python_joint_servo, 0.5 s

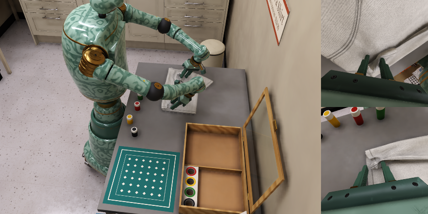R joints 69 7 -88 50 139 -124 87, 420 -71 30, -61 0 -79, 0 100 0, 38. L joints 68 22 -79 58 126 -122 20, 468 191 29, -47 -1 -88, -74 -54 40, 30. Torso joints 352. Base. Camera 498 -1273 1261, -9 69 -72, 99 11 -1
right.servo_j([1.211, 0.114, -1.534, 0.876, 2.430, -2.161, 1.526])
right.gripper.move(0.038)
left.servo_j([1.185, 0.391, -1.385, 1.020, 2.205, -2.127, 0.349])
left.gripper.move(0.030)
torso.move(0.352)
base.move(0.000, 0.000, 0.000)

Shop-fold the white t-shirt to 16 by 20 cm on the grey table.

right.servo_j([1.285, 0.203, -1.510, 1.093, 2.280, -2.049, 1.579])
left.servo_j([1.216, 0.438, -1.315, 1.142, 2.066, -2.069, 0.368])
